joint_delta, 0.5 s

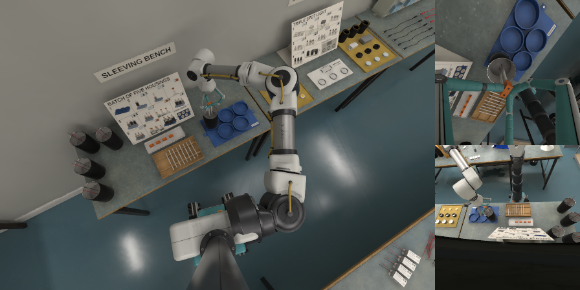R joints 104 22 -118 81 115 -79 -145, 608 -123 212, -20 -3 -98, -94 -27 20, 7, tips 0 -13 163, 4 8 164, -5 7 165. Torso joints 438. Base. Camera 37 -20 1157, 35 -9 -93, -24 -97 0

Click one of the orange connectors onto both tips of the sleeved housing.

R493498500496496503499493t500516491i486487488m514487487 B500500500
